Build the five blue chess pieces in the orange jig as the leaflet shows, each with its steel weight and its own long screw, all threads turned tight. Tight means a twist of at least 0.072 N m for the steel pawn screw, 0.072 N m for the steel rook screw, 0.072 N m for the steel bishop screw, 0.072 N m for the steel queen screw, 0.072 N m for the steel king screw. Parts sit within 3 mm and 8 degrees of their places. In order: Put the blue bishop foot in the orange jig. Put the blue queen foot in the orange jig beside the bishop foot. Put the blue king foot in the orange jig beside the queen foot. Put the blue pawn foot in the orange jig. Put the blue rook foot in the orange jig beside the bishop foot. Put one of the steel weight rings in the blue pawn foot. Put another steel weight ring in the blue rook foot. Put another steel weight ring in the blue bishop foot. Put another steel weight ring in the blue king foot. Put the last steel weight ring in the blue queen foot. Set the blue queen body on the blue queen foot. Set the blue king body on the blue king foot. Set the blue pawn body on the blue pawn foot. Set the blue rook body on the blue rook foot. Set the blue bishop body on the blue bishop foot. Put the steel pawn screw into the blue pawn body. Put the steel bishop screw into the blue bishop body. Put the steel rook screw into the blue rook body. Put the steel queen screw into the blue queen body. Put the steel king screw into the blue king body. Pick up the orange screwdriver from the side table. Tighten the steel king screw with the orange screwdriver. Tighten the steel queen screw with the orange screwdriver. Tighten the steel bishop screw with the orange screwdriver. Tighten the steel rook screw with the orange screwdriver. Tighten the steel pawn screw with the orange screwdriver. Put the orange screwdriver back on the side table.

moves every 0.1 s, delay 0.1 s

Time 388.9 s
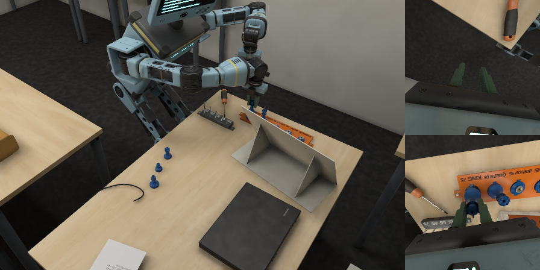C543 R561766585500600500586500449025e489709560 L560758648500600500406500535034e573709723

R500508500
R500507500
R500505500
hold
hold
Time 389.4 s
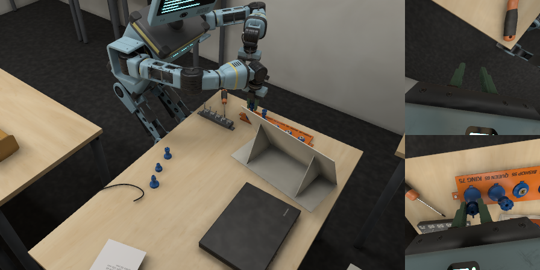C543 R561769585500600500586500449025e489711560 L560758648500600500406500535034e573709723

R500501500500500500515
hold
R500500500
hold
hold
hold
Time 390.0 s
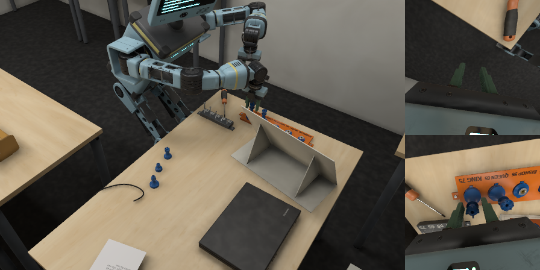C543 R561770585500600500586500449040e489711560 L560758648500600500406500535034e573709723

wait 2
R500493500
R500484500
R499473500
R494467500
R478474502e486481483
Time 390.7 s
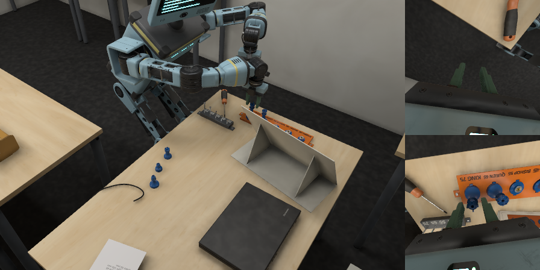C543 R561763585500600500586500449040e489707560 L560758648500600500406500535034e573709723

R461487504e477484471
R452495504
R452498505
R457501505
R464501504
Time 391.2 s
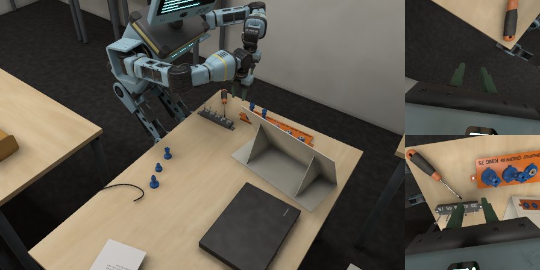C543 R541755588500600500586499449040e477700546 L560758648500600500406500535034e573709723

R476503503
R487505502
R495504501
R499502500
hold
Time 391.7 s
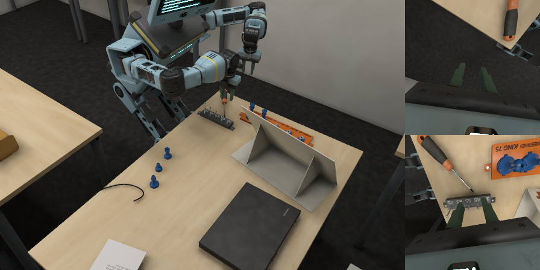C543 R529757589500600500586500449040e471700541 L560758648500600500406500535034e573709723

hold
B500500499
B501500494
B502499484
B504498472
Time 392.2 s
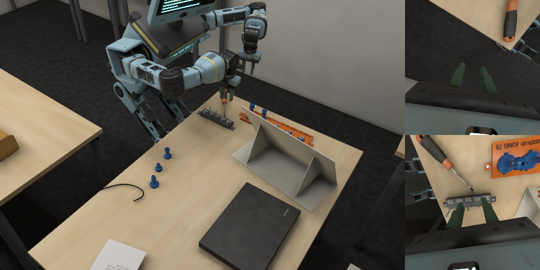C543 R528757588500600500585500448040e471700540 L560758646500600500407500536034e574709722

B505498461
B506497451
B507497442
B509496435
B510496430
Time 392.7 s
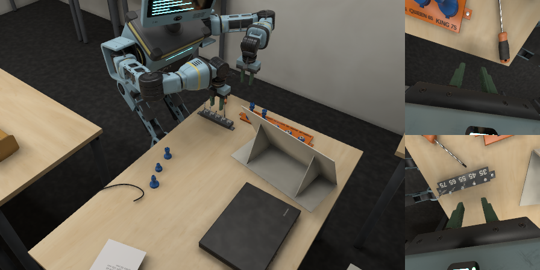C543 R515757570500600500574500433040e451700534 L556758621500600500415500552034e583709696

B510496427
B510495425
B510495424
B509495424
B509496428
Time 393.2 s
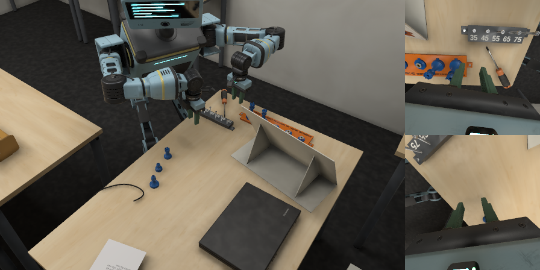C543 R487757546500600500552500415040e416700530 L541758584500600500433500574034e588709649

B509496434
B508496441
B507497448
B505498457
B504498468
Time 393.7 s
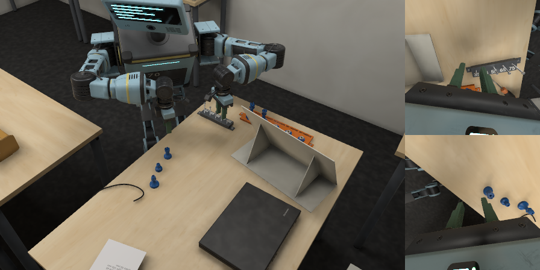C543 R460757534500600500531500405040e386700535 L521758558500600500452500588034e582709608

B503499479
B501500491
hold
hold
hold
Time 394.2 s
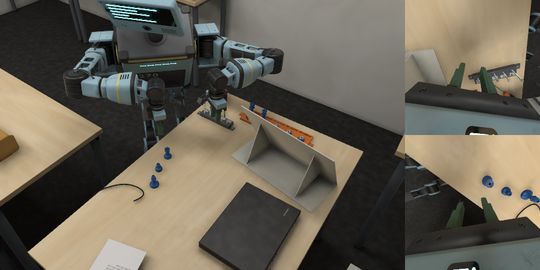C543 R453757532500600500526500404040e378700538 L516758553500600500457500590034e578709598

hold
hold
hold
R496497505 L494501496500499500503
R491494511 L487503489
R481496522 L476505481500498500500
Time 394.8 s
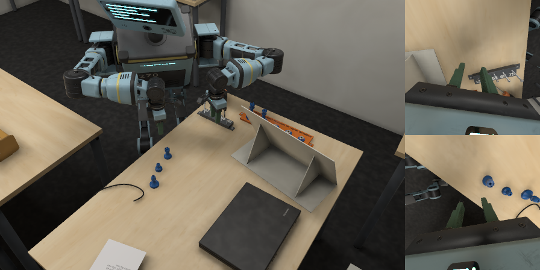C543 R453756533500600500526500404040e377700538 L515758552500600500456500590037e577709597

R472499532 L468507474500496500500
R471499534 L463508471500495500500
R475500530 L461508469500496500500e464500464
R483503520 L461508468499496500500e461499466
R491505511 L461508468499495500500
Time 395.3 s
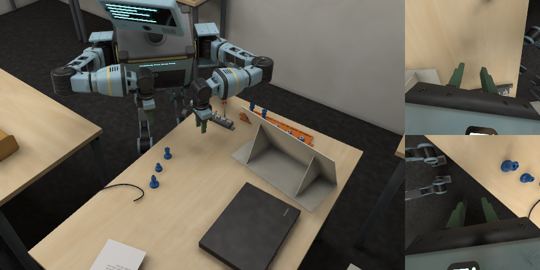C543 R440755548500600500526500404040e365698540 L498762538500600501450499587037e563710579

R497504505 L461509469499495500500
L461508469499496500500
L460508469499496501500
L460508468499495501500
L461508468499495500500
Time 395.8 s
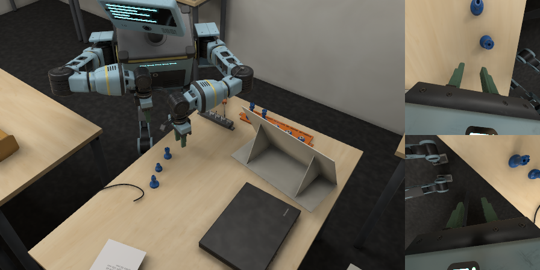C543 R438757551500600500526500404040e363699540 L476767521500600501443500582037e539712564

L462508469499496500500
L466507472499497500500
L472507477499497500500
L483508485
L493509493
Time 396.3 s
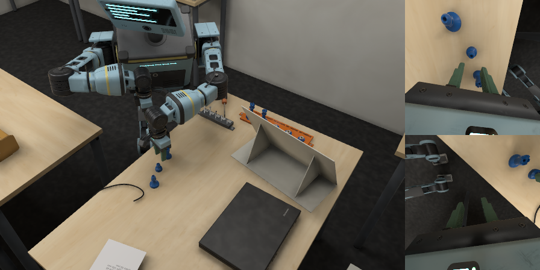C543 R438757551499600500526501404040e363699540 L457771505500600501437500577037e513715557

L499506497
hold
hold
hold
hold
L501504498
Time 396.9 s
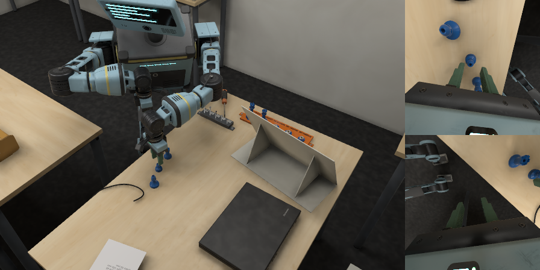C543 R438757551500600500526500404040e363699540 L455774503500600500437500577037e510716557

L501508496
L501513496
L500516498
L500514499
L500509500
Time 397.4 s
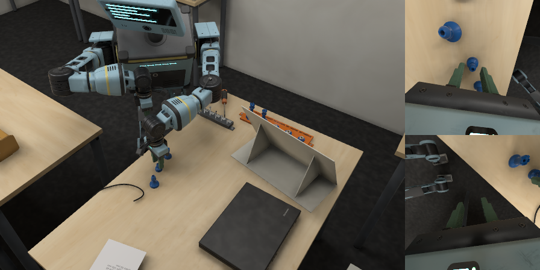C543 R438757551500600500526500404040e363699540 L456779502500600500437500577037e509719557

hold
L500501500
hold
hold
L500500500500499500463
hold
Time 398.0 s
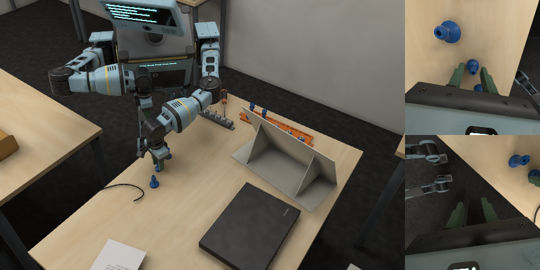C543 R438757551500600500526500404040e363699540 L456781502500600500436500577037e508720557

hold
hold
hold
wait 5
L500492500
L500482501
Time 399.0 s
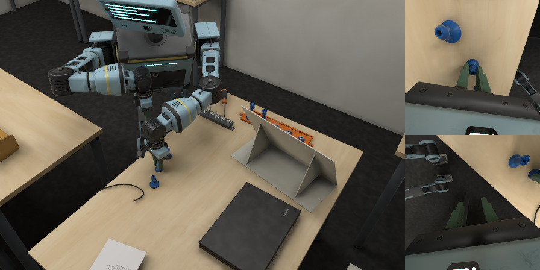C543 R438757551500600500526500404040e363699540 L456781502500600500436500577016e509720557

L504469503500498500500
L510461507500494500500
L519461513501488500500
R500500500 L527465519501483500500
L534468524501479500500e543478509
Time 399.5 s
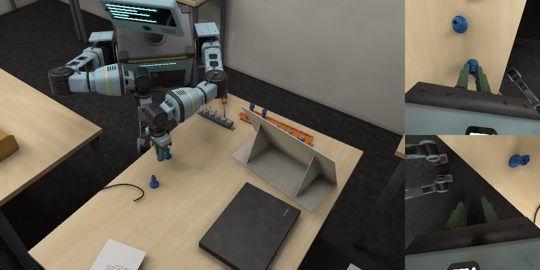C543 R438757551500600500526500404040e363699540 L460765505500600499429500570016e516712558

L538470526501477500500e546479513
L538472527501477500500e545485516
L538473527501476500500
L538472527501476500500
L538473527501476500500
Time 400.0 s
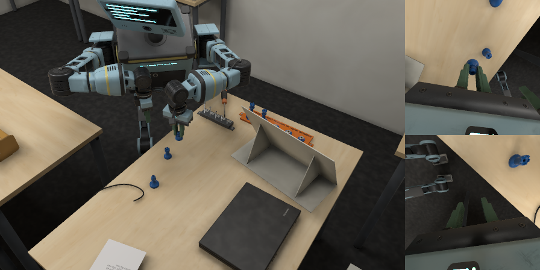C543 R438757551500600500526500404040e363699540 L480748519500600499406500534016e541702565

L538472527501476500500
L538472527501476499500
L538472527501476499500
L538473526501476500500
L538473526501476500500e528488532
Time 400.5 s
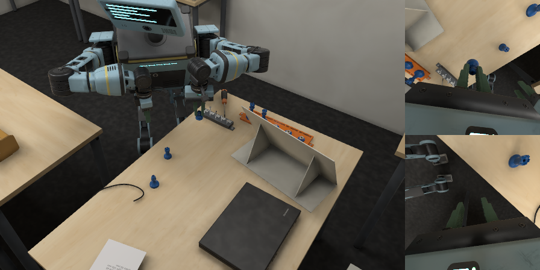C543 R438757551500600500526500404040e363699540 L500732534500600499401500489016e560695579

L539474526501476500500e526487534
L543479524500474500500e526493536
L547486520500472500500
L550497515501472500500
L551506510501472499500
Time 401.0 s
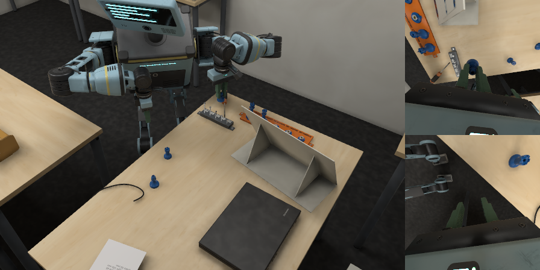C543 R438757551500600500526501404040e363699540 L523720548500600499418499443016e575691599

L550515504501474499500
L548521500500475500500
L547524498500476500500
L547526497500477499500
L547527496500476499500
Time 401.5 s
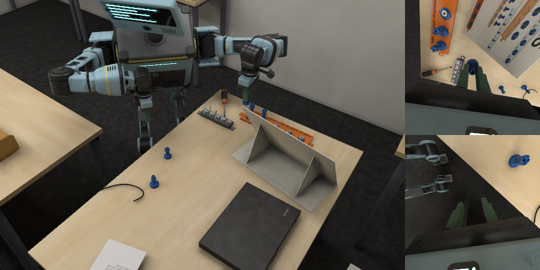C543 R438757551500600500526500404040e363699540 L551729551499600500455500411016e584700614

L547526496499476499500e507511519
L547526497499477500500e505507515
L547525497500477500500
L547526497500476499500
L546527496499476499500
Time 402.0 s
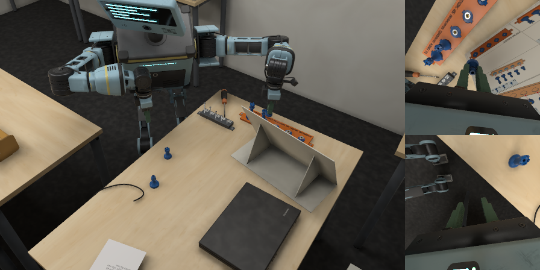C543 R438757551500600500526500404040e363699540 L577743549499600500499500400016e588706623

L546526496499477500500
L547526497500477500500
L547526496500477499500
L545526496500477499500
L539525496499480499500
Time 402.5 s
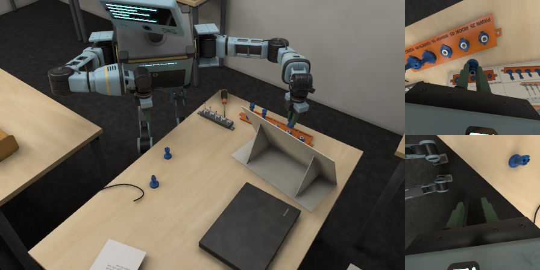C543 R438757551500600500526500404040e363699540 L603758548500600501543501410016e588711623

L531524496499484499500
L518520498500491500500
L506514498500497500500e498500498
L500507499
hold
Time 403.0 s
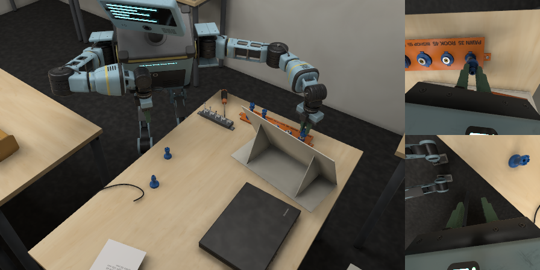C543 R438757551500600500526500404040e363699540 L617770547500600501564500423016e587713618

hold
hold
hold
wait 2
L499503502
L498507505
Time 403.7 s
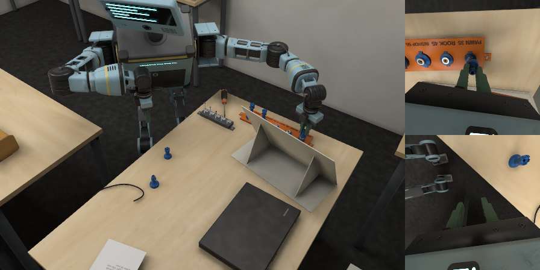C543 R438757551500600500526500404040e363699540 L617771547500600500564500423016e587713618

L498509505
L499509502
L500509501
L500508500
L500507500
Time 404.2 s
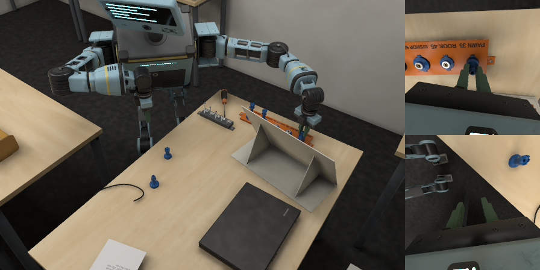C543 R438757551500600500526500404040e363699540 L616775549500600500564500423016e588714620

L500505500
L500503500
hold
hold
L500500500500500500515
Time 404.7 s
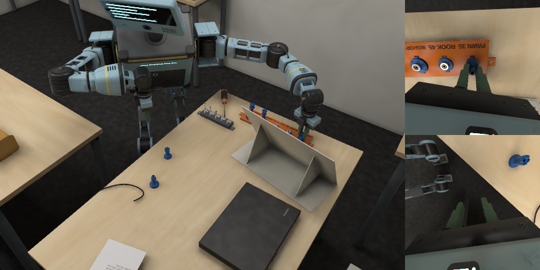C543 R438757551500600500526500404040e363699540 L616777549500600500564500423016e587715620

hold
hold
hold
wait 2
R494497497500502500500 L500492500500500500510
R485495493500505500500 L499481500
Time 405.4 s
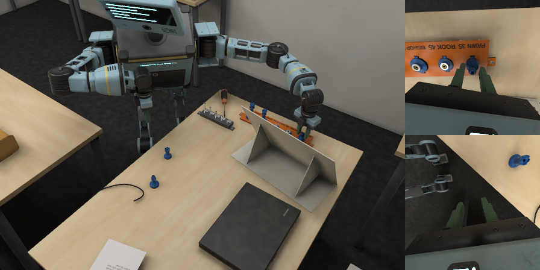C543 R438757551500600500526500404040e363699540 L616777549500600500564500423031e587715620

R471496486500511500500 L492468500500502500500
R458499480500515500500e457499517 L484460500500504500500
R452500477499517500500e452502521 L473458501500506500500e503490508
R451499477499518500500e454505524 L465459501500508500500e502489508
R455499479500517501500 L463460501500509500500e500489504
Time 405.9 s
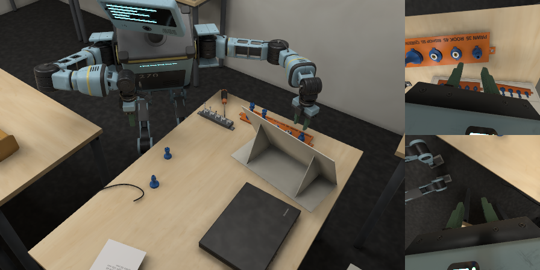C543 R420755543500600500505500400040e344699547 L609760549500600500559500420041e588711623

R461501482500514501500 L462462502501510500500e499489501
R475503488500509500500 L462461501501510500500
R487505493500505500500 L462460501500509501500
R495504497 L462461501500509501500
L462461500501510500500
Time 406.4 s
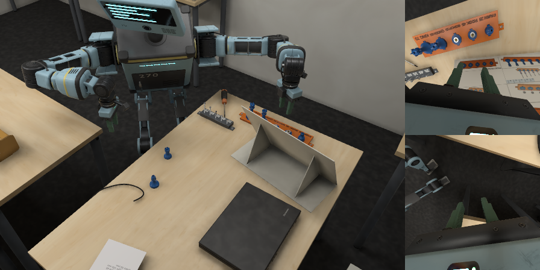C543 R403756535500600500482501402040e330702556 L589738549501600499544499410041e588705623

L462461500501510500500
L461461501500509501500
L462461501500509501500e490473488
L462461501501509500500e487464491
L461462501500509500500e485464491
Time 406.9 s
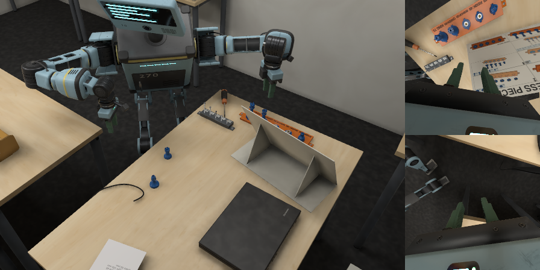C543 R402757535500600500482500402040e330702556 L567716549500600500527500404041e584695616

L459465500500510500500e484468490
L456473498501511500500e483474485
L452485495501512501500e483481482
L450502491500512501500e484489479
L451516489500512500500e487497479
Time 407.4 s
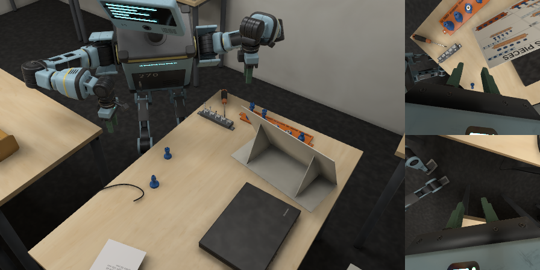C543 R402757535500600500482500402040e330702556 L544700548501600500507500400041e575679609

L456528489500511500500e489501479
L461535488500510501500e490504480
R500500500 L463537487500509501500
L462538487500509501500
L462537488500509501500
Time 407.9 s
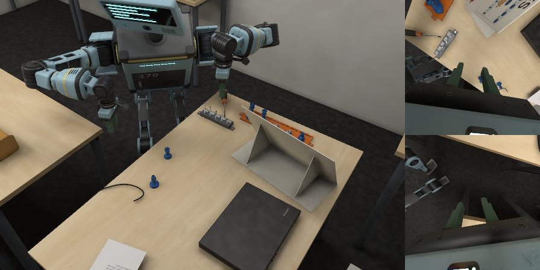C543 R402757535500600500482500402040e330702556 L520715542501600500486500401041e568679597

L462537488500509501500
L462537487499509500500
L462538487499510500500
L462537488500510501500
L463537488500509501500e474511475
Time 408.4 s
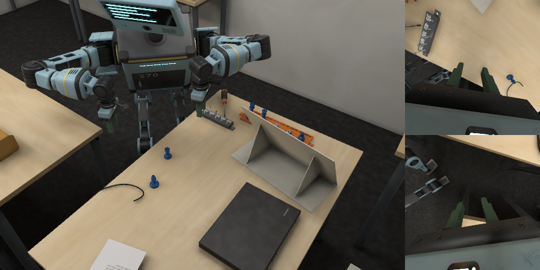C543 R402757535500600500482500402040e330702556 L498735534501600500469500405041e558685582

L463537488499509500500
L462537488499509500500
L462537487500509501500
L463537487500509501500
L466533489499508500500
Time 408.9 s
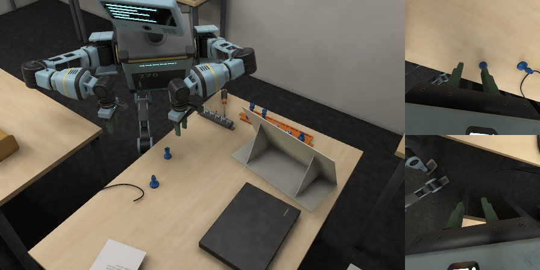C543 R402757535500600500482500402040e330702556 L477756527500600500452500412041e542694568

L471528491499507500500
L480520493500505500500
L488512495500503500500
L495505497
hold
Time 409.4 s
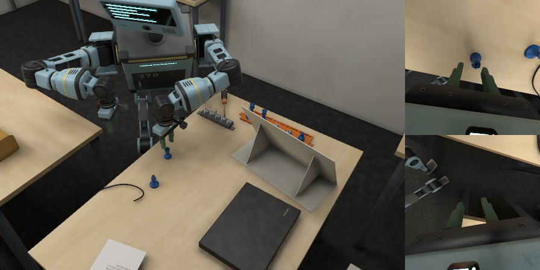C543 R402757535500600500482500402040e330702556 L463770523501600501443501418041e528702561

L500500500
hold
hold
L501503497
L501507494
L500513495
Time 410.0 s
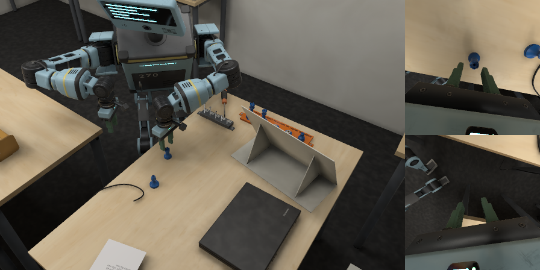C543 R402757535500600500482500402040e330702556 L463771521500600500443500418041e528703561

L500517498
L500515499
L500509500
L500504500
hold
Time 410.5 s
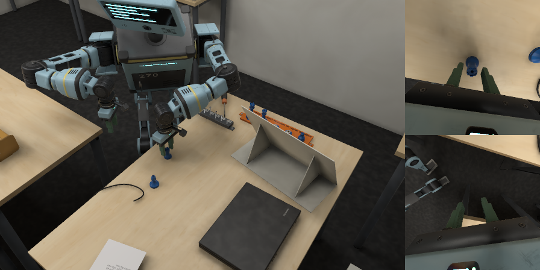C543 R402757535500600500482500402040e330702556 L463778520500600500442500418041e527707560

hold
hold
L500500501500500500460
L500500501500500500460
L500500500500500500460
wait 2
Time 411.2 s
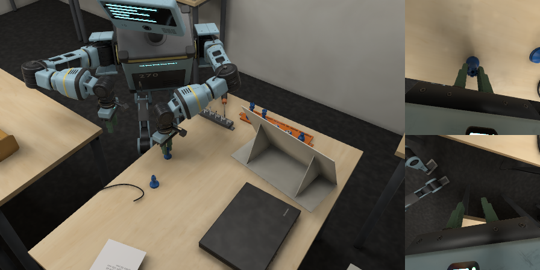C543 R402757535500600500482500402040e330702556 L463778521500600500442500418022e527707560

hold
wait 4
R506501494500503500500 L500492500
R513503486500505500500 L501483500
R522505475500509500500 L506471501
R530507467500512500500 L512463503e513476508
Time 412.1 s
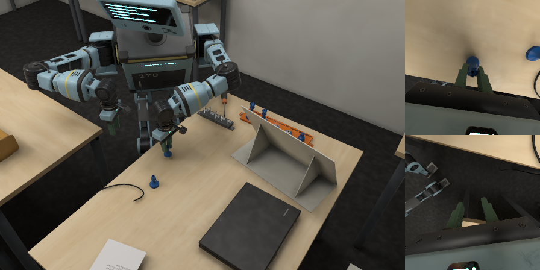C543 R406758531500600500477500403040e333702554 L464773521501600500442500418022e527705560

R534507462500513500500 L523464507
R535508461500514500500 L534470511
R536508460499515500500 L542475513
R536508460499515500500e545503483 L544479514
R536508460499514500500e547503486 L540483513
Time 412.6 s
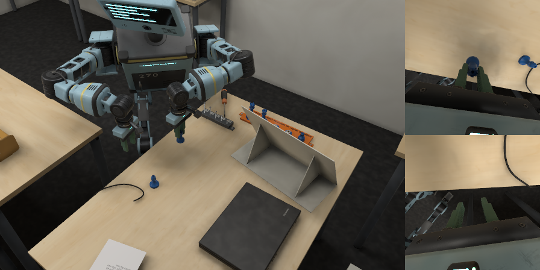C543 R425762509500600501452501412040e354704542 L480755526500600500442500418022e542695568

R536508460499514500500e549505489 L534486511
R534508461499514500500e551506492 L524490508
R533507463499513500500 L514494504
R530506466499512499500 L507497502
R525506471499510499500
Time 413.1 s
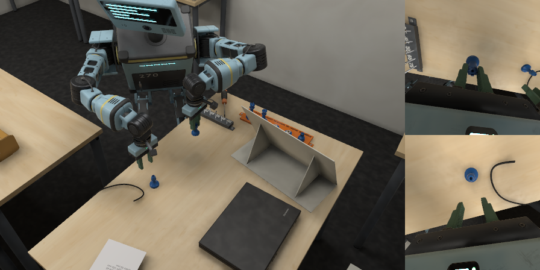C543 R443765488500600501431500428040e382707536 L494750531500600500442500418022e555692577

R520505477499508500500
R514504484499506500500
R508502491499503500500
R503500496
hold
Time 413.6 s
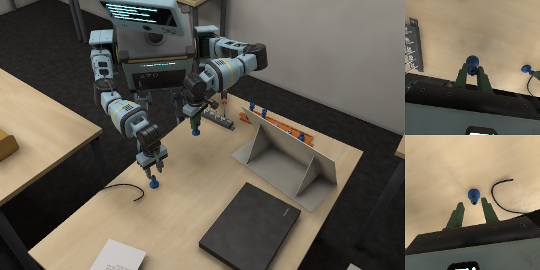C543 R452767479500600500423500436040e404711539 L495750531500600500442500418022e555692577

hold
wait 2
R496505502
R494511503
R495519502
R498523501
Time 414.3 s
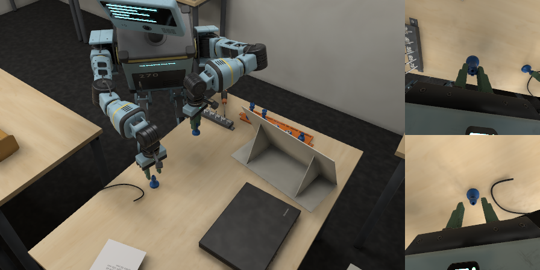C543 R450769479500600500423500436040e401712538 L494750531500600500442500418022e555692577

R500519501
R500512500
R500505500
hold
hold
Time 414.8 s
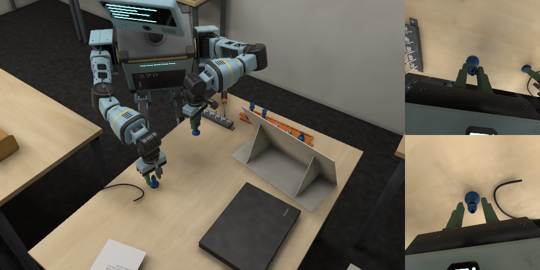C543 R450778479500600500423500436040e401717538 L494750531500600500442500418022e555692577

hold
R500500500500500500460
hold
hold
hold
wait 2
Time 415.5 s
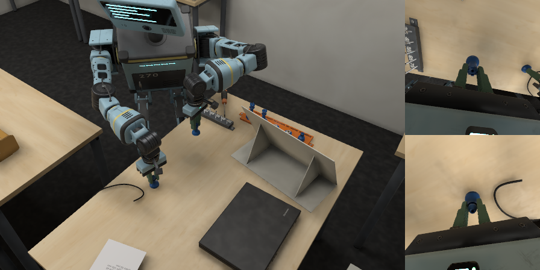C543 R450778479500600500423500436020e401717538 L494750531500600500442500418022e555692577

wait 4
R500492500
R499483500
R494471499
R488463499
R476464499
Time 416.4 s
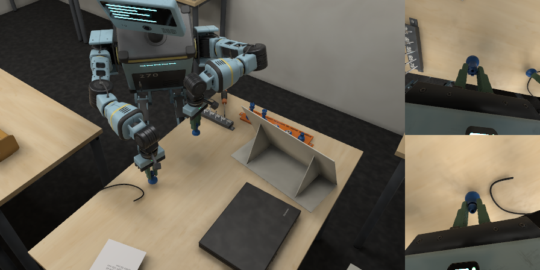C543 R448768479500600499423500436020e399713538 L495750531500600500442500418022e555692577

R464470499
R456476499
R454479499
R458483499
R464486499
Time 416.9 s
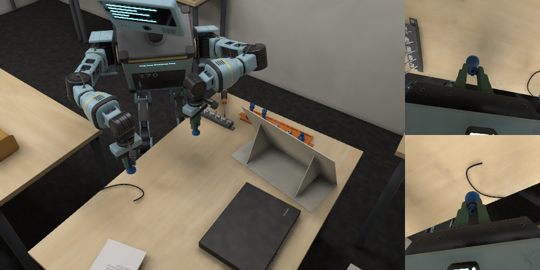C543 R427754479500600499423500436020e379703537 L494750531500600500442500418022e555692577

R474490499
R485494499
R493497500
R498499500
hold
